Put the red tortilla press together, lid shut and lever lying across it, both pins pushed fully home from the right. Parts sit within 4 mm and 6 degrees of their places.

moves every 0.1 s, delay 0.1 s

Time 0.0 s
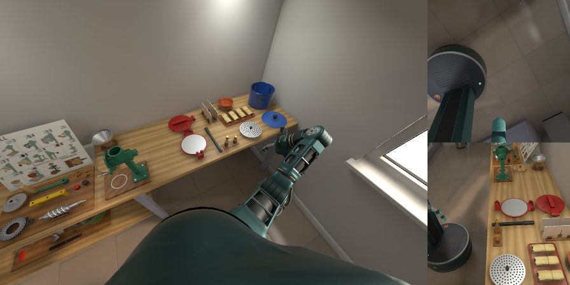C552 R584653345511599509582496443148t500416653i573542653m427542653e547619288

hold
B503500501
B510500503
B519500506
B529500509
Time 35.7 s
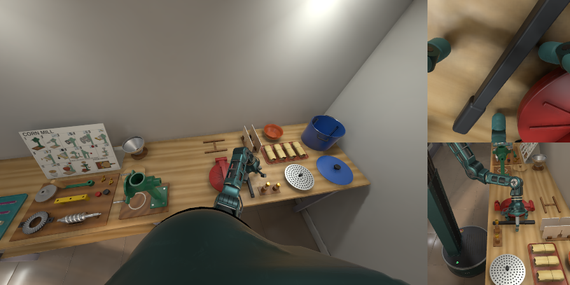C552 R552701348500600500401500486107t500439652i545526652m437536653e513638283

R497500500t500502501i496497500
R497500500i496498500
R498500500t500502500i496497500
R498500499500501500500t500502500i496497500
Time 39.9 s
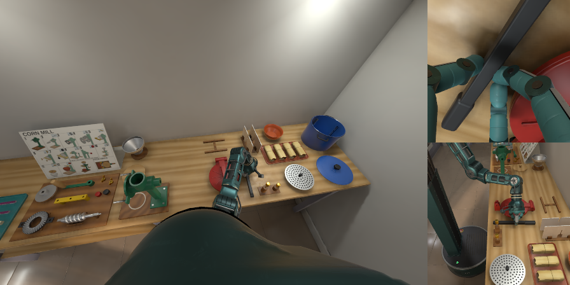C552 R549701347500600500401500487010t500474653i500500652m488507646e511639282

R498471501m501499499
R495462500
R488459500500500500500
R479460500
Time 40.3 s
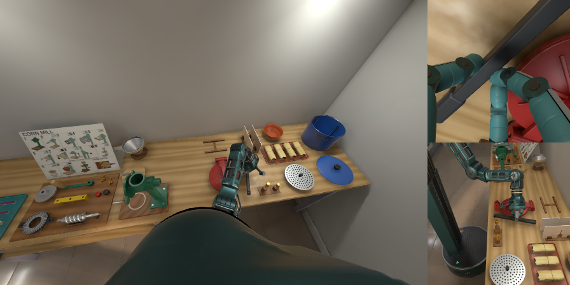C552 R548691347500600500401500488013t500473654i497499651m488507646e511639282

R469465500500499500500
R461471499
R455482499500499500500
R453492499500498500500
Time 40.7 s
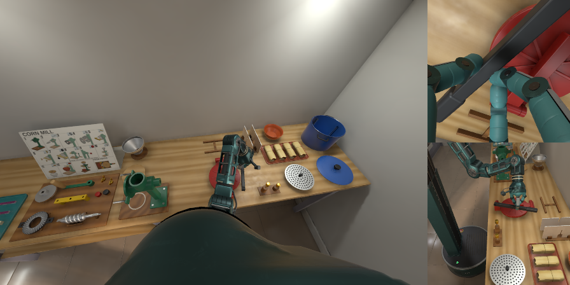C552 R536677347500600500401500487013t500473654i497498651m488507646e506639283

R456503499
R462511499500499500500
R474515500
R486515500
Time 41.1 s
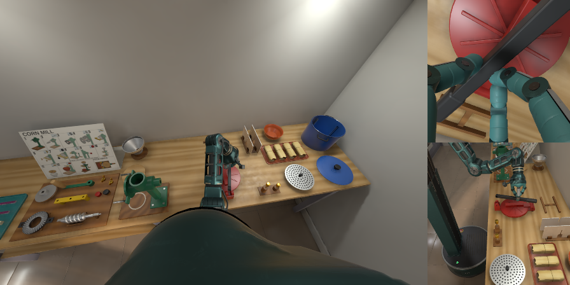C552 R519677347500600501401500485013t500473654i497498651m488507646e500640282

R495508500
R499502499
hold
hold
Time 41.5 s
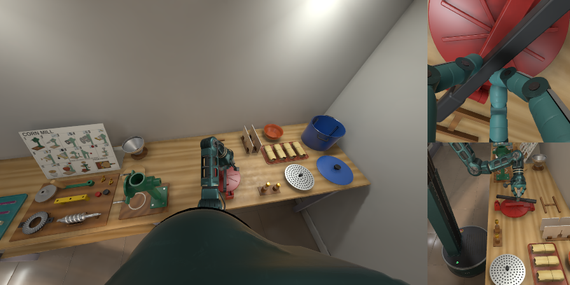C552 R515682347500600500401500485013t500473654i497498651m488507646e498641280

hold
R500490498502495499500
R500484496503490499500
R500488495504486499500
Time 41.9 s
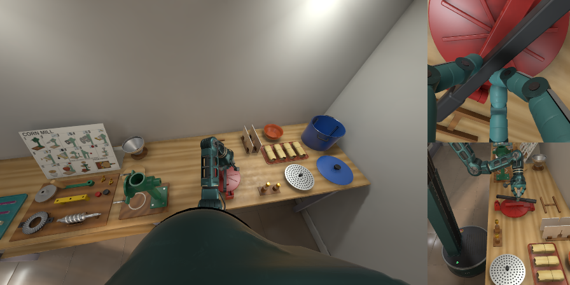C552 R515681347500600501402500483013t500473654i497498651m488507646e498641279

R500498494504485499500
R499507495503489499500
R499511497502494500500
R499508500
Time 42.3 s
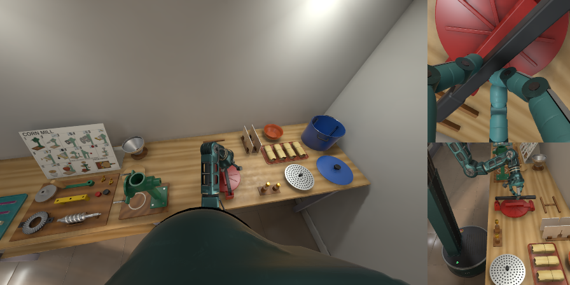C552 R515680346501600506406503465013t500473654i497498651m488507646e498644273

hold
hold
R500497499500500499500
hold
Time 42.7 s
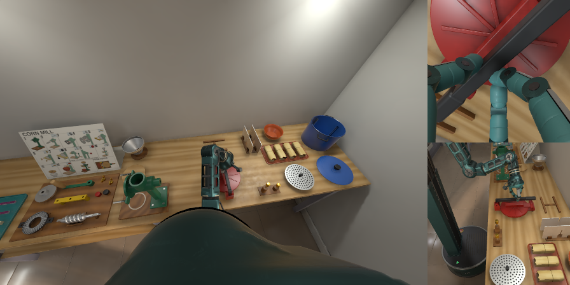C552 R514682345500600507407502463013t500473654i497498651m488507646e499644271

hold
R501500500500500500500
R502502500
R502503500500500501500
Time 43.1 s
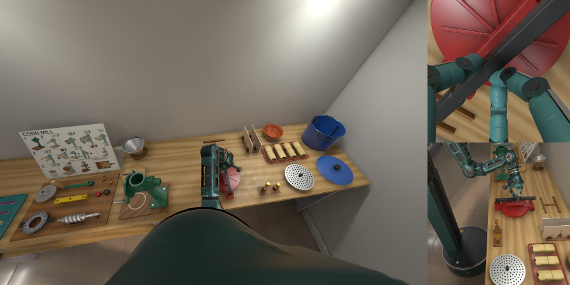C552 R515683345500600506407503463013t500473654i497498651m488507646e499644272

R501504499
R498504499
R497504499
R498504499
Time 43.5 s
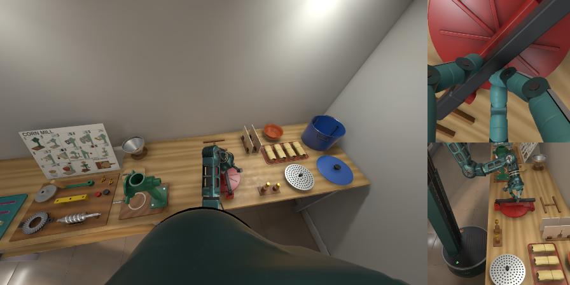C552 R515685345499600506407501463013t500473654i497498651m488507646e499644271

R500505499
R501505500
R501505500
R500504499
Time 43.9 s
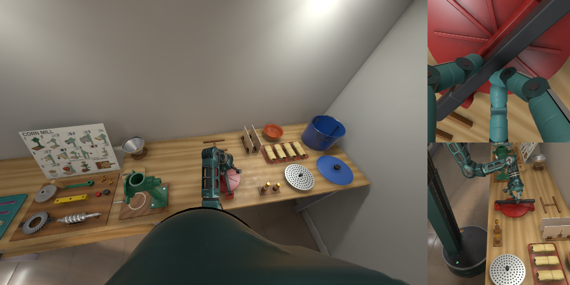C552 R515688345499600506407501463013t500473654i497498651m488507646e499645271

R500503499
hold
R500499500
hold
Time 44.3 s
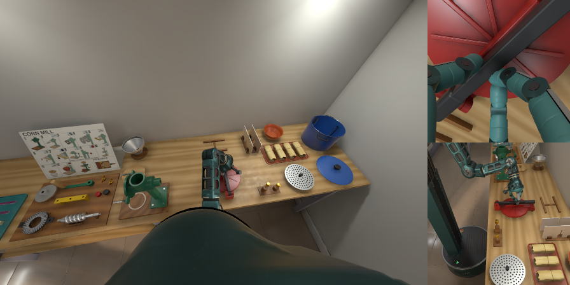C552 R515690345499600506407502463013t500473654i497498651m488507646e499645270

hold
R500501499t500538479i471483467m499500500
Rt500517491i495497490m489507504
Rt500491498i529517501m477513506
Rt500481499i542524502m475515506
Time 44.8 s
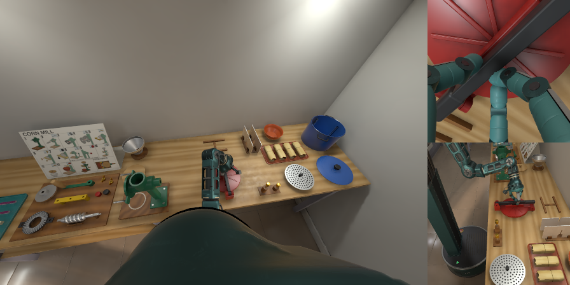C552 R515690346499600507407502463015t500472654i498499650m485509647e499645270

R501499500t500479500i544526502
Rt500487500i526515500
Rt500497500i509505500
Ri500500501
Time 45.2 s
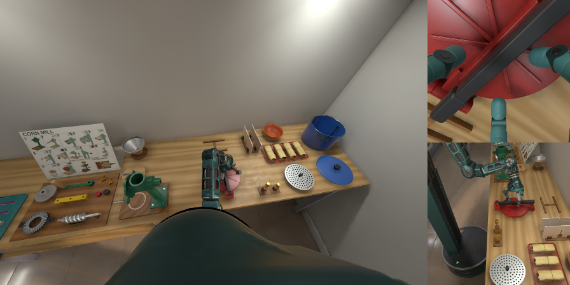C552 R515690346499600506407502463076t500453652i540523652m461522653e499645270

hold
hold
R500496500
R500491500
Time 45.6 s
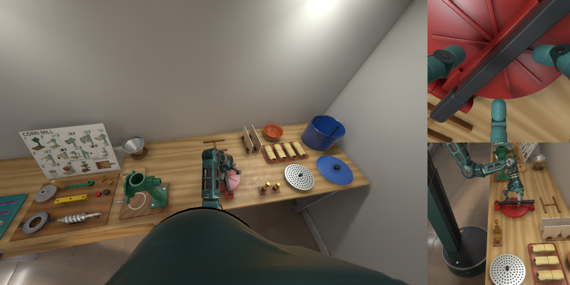C552 R515690346499600506407502463076t500453652i540523652m460523653e499645270

R502483498501500499500
R506475495502502497500
R516473488505505492500
R529477480510508486500
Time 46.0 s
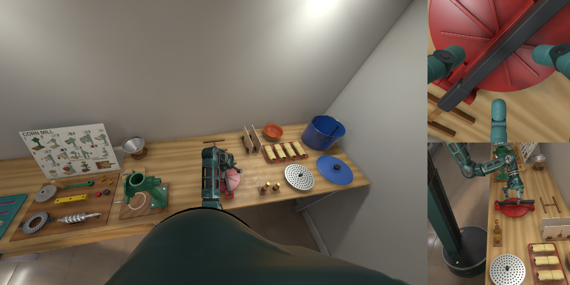C552 R516683345501600508407504464076t500453652i540523652m460523653e499645270

R538483473513511481500
R541486471514512480500
R542489472515512479500
R543491472515512479500
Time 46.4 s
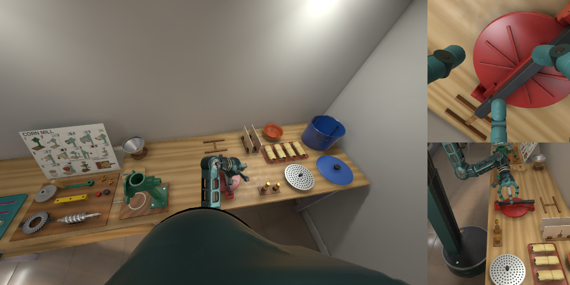C552 R530675336526594522407531480076t500453652i540523652m460523653e499648257

R542494472515512479500
R542497472515513479500
R541499474514512480500
R538500476513511481500
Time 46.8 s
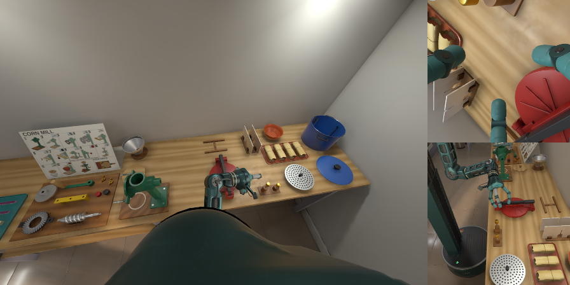C552 R549672324556576534419558505076t500453652i540523652m460523653e499649241

R530502481511509484500
R521503486508507488500
R513502492505504493500
R506501496502502497500
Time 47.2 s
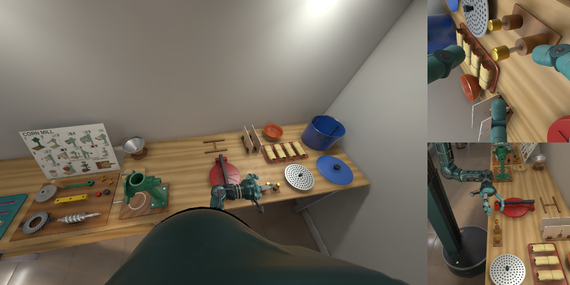C552 R562672316576555535436572525076t500453652i540523652m460523653e497649235

R502500499
hold
hold
R506507504t500505500i496497500m504497500
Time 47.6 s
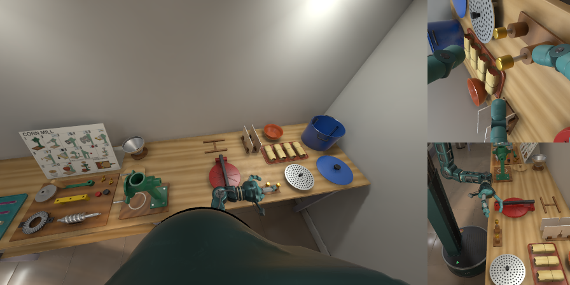C552 R564672315578552535438574527076t500453652i540523652m460523653e497649235

R513513507
R516515508t500505500i496497500m505497500
R514513507t500505500i496497500m505497500
R512511506t500505500i496497500m505497500
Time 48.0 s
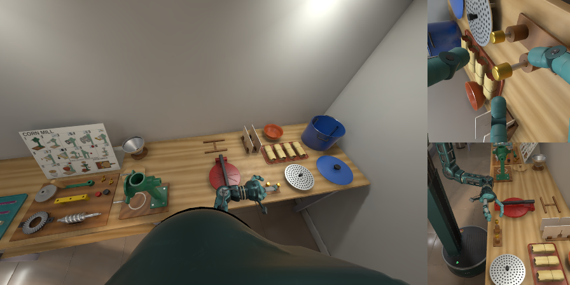C552 R568676317578553535438574527067t500458653i537521653m464521653e498649238

R510509504t500505500i495497500m505497500
R506505502t500505500i495497500m505497500
R502502501t500505500i495497500m505497500
Rt500505500i495497500m505497500
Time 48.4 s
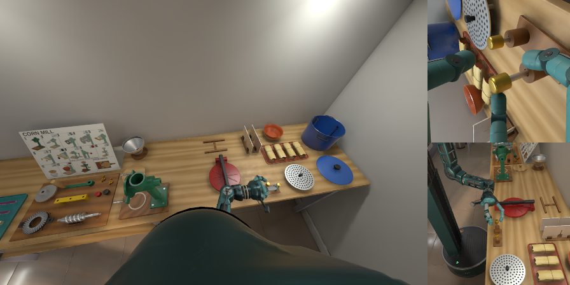C552 R573680319578552535438574527053t500465653i530518653m471517653e498649242

Rt500505500i495497500m505497500
Rt500505500i495497500m505497500
Rt500505500i495497500m505497500
Rt500505500i495497500m505497500
